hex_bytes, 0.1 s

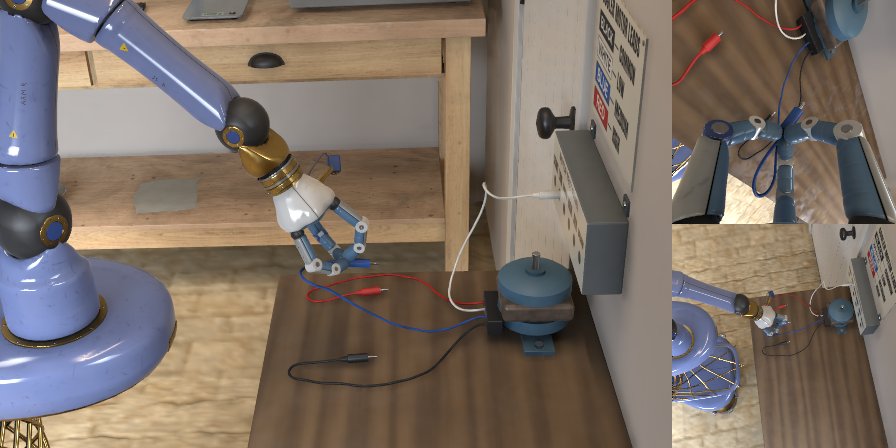R -24 741 1206, 53 85 -9, 32 -30 -90, 3, tips 0 -11 132, 8 5 129, -6 6 133. Base. Camera 885, -3 49 87, 100 6 0

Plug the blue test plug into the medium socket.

8D18B37A57C78007F8FFF8008008007F27F27FB800800800800800800
